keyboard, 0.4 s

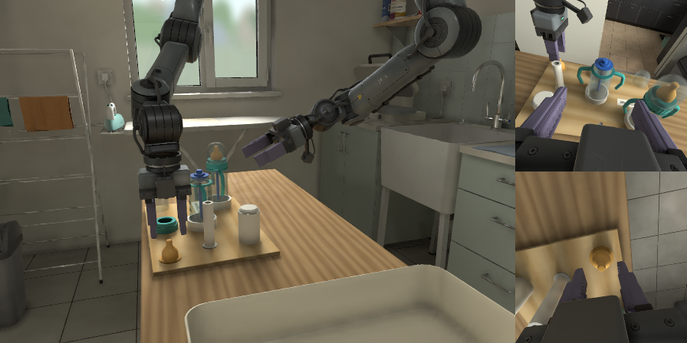R -180 300 688, 0 100 0, -96 0 -29, 45. L -12 199 897, -86 42 -29, -32 0 95, 94. Base. Camera 375, 0 26 97, 100 1 0

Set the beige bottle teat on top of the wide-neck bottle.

R> f2
